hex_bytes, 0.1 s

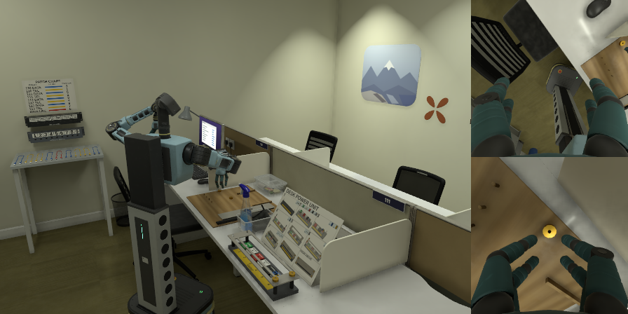R -110 860 2239, 0 100 0, 35 0 94, 34, tips 19 -25 131, 19 25 131, -19 25 131, -19 -25 131. L -512 546 2259, 0 100 0, 97 0 -25, 112, tips 19 66 131, 19 -66 131, -19 -66 131, -19 66 131. Base. Camera 1672, -1 28 96, 100 2 0

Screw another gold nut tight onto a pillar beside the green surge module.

800800800800800800B29800800800800800800800800800800800800800800800800800800000800800800800800800800800800800800800800800800
